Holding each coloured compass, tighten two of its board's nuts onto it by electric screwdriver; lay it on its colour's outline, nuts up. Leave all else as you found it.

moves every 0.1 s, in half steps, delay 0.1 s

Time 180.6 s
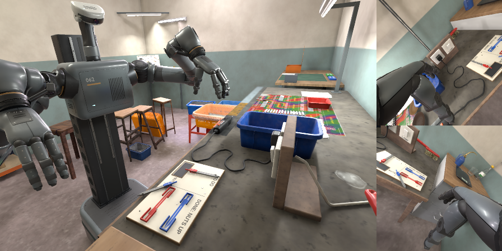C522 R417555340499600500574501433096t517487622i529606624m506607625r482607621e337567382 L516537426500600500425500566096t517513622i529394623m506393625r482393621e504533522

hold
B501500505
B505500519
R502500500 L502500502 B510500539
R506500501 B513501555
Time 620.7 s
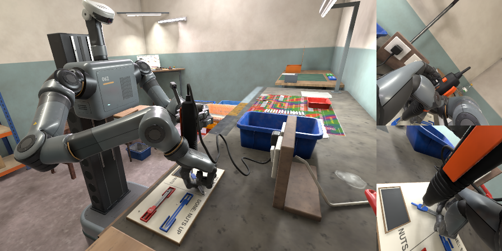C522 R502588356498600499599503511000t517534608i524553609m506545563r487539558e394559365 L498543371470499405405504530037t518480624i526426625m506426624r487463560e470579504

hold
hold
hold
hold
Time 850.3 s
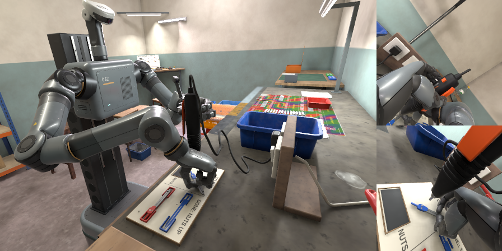C522 R502588356498600499599502511000t517534608i524553609m506545563r487539558e394559366 L500536372470494405405500531040t515478624i526422625m506422625r486457556e479573506

hold
hold
hold
hold
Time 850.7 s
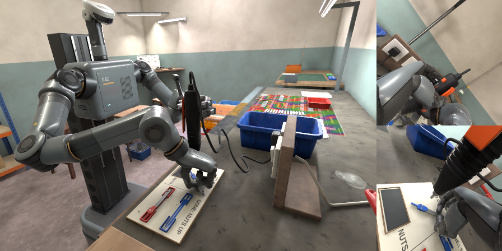C522 R502588356498600499599503511000t517534608i524553609m506545563r487539558e394559366 L500535372470494405405500530040t515478624i526422625m506422625r486457556e480572506

hold
hold
hold
hold
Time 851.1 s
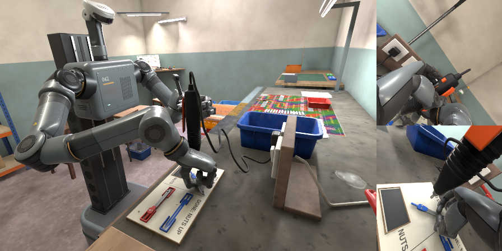C522 R502588356498600499599503511000t517534608i524553609m506545563r487539558e394559365 L500535372470494405405500530040t515478624i526422625m506422625r486457556e480572506

hold
R498490498500502500500 L504490522510500495500e526482524
R494482495500506500500 L510486547521502490500e553460555
R489482489500514500500 L516490568527504486500e571434581
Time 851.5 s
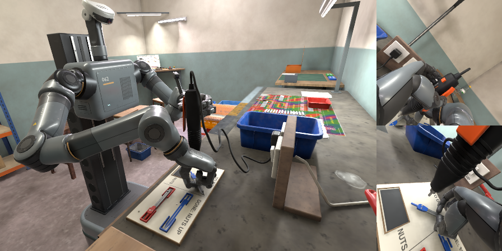C522 R502586355498600499599502510000t517534608i524553609m506545563r487539558e394559365 L500535375469499405405500531040t515478624i526422625m506422625r486457556e482571508

R484492480500522500500 L519498578531504485500
R479498470500530500500 L523502580536504483500
R475500466500536500500 L523506580538504483500
R471500463500538500500 L525508579536504483500e535390587
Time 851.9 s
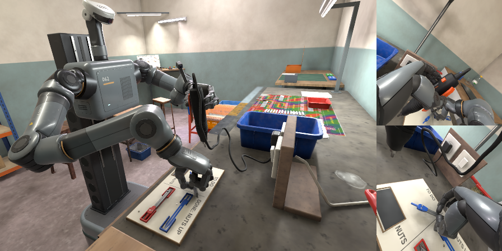C522 R497585350498600500599502488000t517534608i524553609m506545563r487539558e389559365 L505536394468529410406503534040t515478624i526422625m506422625r486457556e498549531

R471498463500538500500 L525512579536506483500
R473498462500538500500 L527516577536506483500
R473500462500538502500 L530518575536504483500
R473498464500538502500 L530520573536504483500
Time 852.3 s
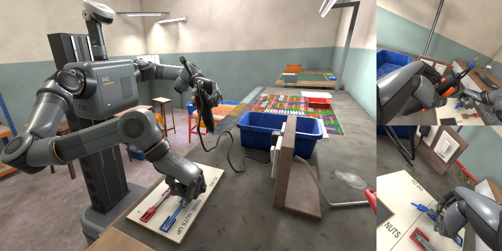C522 R492585342498600501593502464000t517534608i524553609m506545563r487539558e385560365 L510540408470552420408505538040t515478624i526422625m506422625r486457556e500533544

R473498464500536500500 L530524573538504483500
R477498470500530500500 L532528573538504483500
R480500476500524500500 L532530571536504483500e483446535
R487500483498518500500 L534532569536504483500e484456527
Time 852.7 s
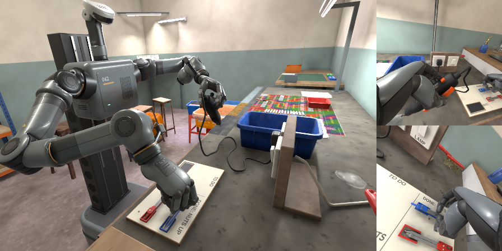C522 R487585335498600502580503440000t517534608i524553609m506545563r487539558e382560365 L518548427476577440410505542040t515478624i526422625m506421625r486457556e497516556

R493500489498512502500 L534534567536504483500e484464521
L534538567537504485500
R500496500500500500500 L534536567536504483500
L536540567536504483500
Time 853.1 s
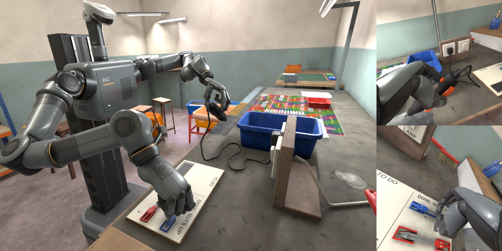C522 R486585333497600501577503436000t517534608i524553609m506545563r487539558e383561365 L525557442484592463411504546040t515478624i526422625m506421625r486457556e494510561

L534542565536504483500
R498500500 L536546565538504483500
L535550561536504483500
L524556544525504488500
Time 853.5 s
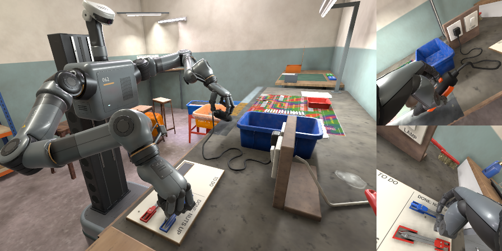C522 R486585333497600501577503436000t517534608i524553609m506545563r487539558e382561365 L534568457495599489413501550040t515478624i526422625m506421625r486457556e493510563

L514558525515502493500e507516493
L505552512508500497500e507514493
L502538504e504512496
L498520500e502510496
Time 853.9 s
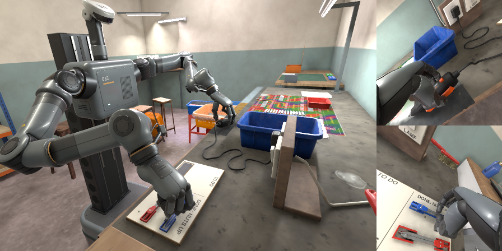C522 R486585333497600501577503436000t517534608i524553609m506545563r487539558e382561365 L536579460498600496414500551040t516478624i526422625m506422624r486457556e494513562

hold
hold
hold
hold
